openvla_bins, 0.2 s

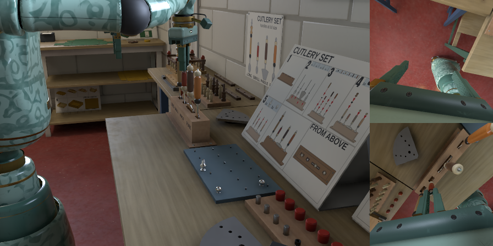R -2 -177 1160, 2 95 32, -41 30 -86, 11. L -258 -268 1421, 1 94 33, 24 32 -92, 110. Base. Camera 402, -1 -94 -33

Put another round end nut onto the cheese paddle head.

128 129 128 130 203 155 0 128 128 128 128 128 128 255 128 128 128
